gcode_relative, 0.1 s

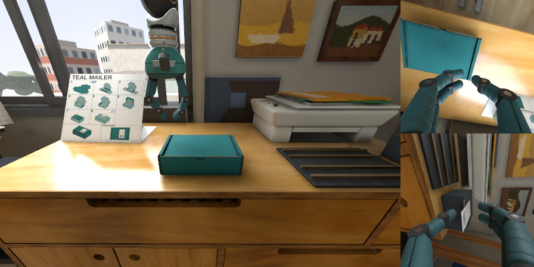R 392 -556 98, 97 -6 -25, 25 -1 97, 40, tips 0 -29 145, 12 28 147, -12 28 147. L 553 79 134, 2 0 -100, -16 99 -1, 14, tips 0 16 146, 12 -14 146, -12 -15 146. Base. Head 0 23. Camera 200 0 228, 92 0 -39, 0 -100 0

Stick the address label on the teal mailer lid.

T1 G91 G1 X-1.9 Y-8.0 Z-0.2 A0.0 B0.4 C-0.2 S39.8
T2 G91 G1 X0.0 Y0.0 Z0.0 A0.0 B0.0 C0.0 S14.4
